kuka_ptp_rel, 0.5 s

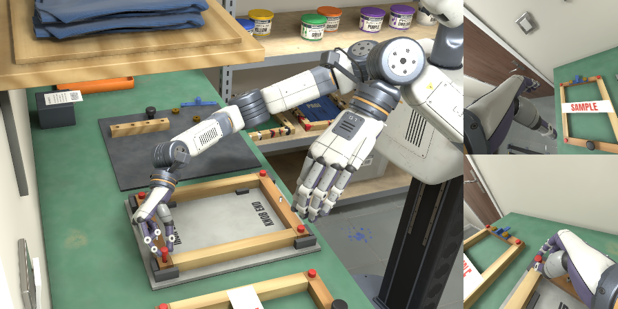R joints 63 24 -57 58 86 -42 23, 747 -68 76, -5 71 -70, 100 9 2, 4, tips 15 33 124, 16 60 125, 7 45 63, -10 43 56, -22 42 51. L joints 110 41 -71 84 71 -102 50, 611 255 412, 0 0 -100, -97 -24 0, 96, tips 15 12 123, 21 -106 124, 4 -106 125, -13 -107 122, -28 -104 102. Torso joints 629. Base. Camera 1096 750 924, -44 -70 -56, -86 50 5

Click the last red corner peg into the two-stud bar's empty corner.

R: PTP_REL {A1 -1.06, A2 -0.83, A3 0.45, A4 -1.66, A5 0.53, A6 0.71, A7 -2.12}
R: GRIP(0.0)
L: PTP_REL {A1 -0.06, A2 -0.11, A3 -0.06, A4 -0.25, A5 -0.05, A6 0.10, A7 -0.12}
